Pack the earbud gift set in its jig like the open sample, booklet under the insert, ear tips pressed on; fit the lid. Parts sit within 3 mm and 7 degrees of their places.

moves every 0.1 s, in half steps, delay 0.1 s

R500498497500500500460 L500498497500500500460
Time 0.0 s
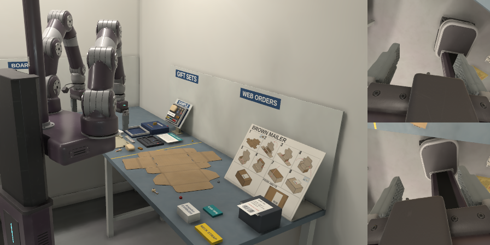C517 R428626629499600500576501435094e429514586 L370624672500600500576500435094e365507636

R507496498503496500460 L510496497500502500460
R517494498507488501460 L522494497500506500460
R536498500515472497468 L547498499500512500472
R555502505525454494500 L576508501500518500500
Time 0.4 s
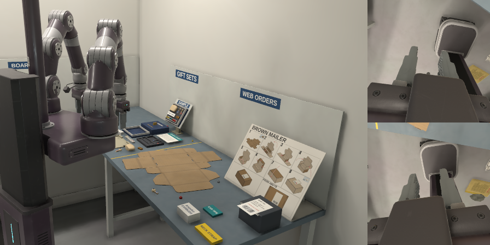C517 R430626629499600504580503440024e430513585 L374624672500600500574500433026e366507636

R571512508530442488500 L596526502500522500500
R578522508533438481500 L603544503501524498500
R566526507530444478500 L590548503501522498500
R547524505522458479500 L566540501501518498500
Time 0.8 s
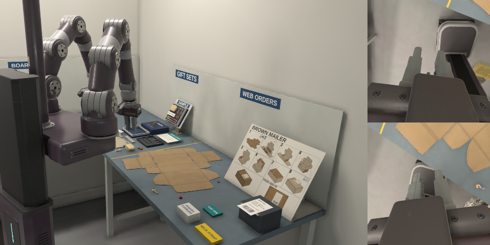C517 R445629631504596527598502479022e437513582 L394631673499600500562500422026e377512640

R537520501516468480500 L548532500501514498500
R537516501515470481500 L544530499500512497500
R546522503517466475500 L554538500500516497500
R557534505519454467500 L573554502501522498500
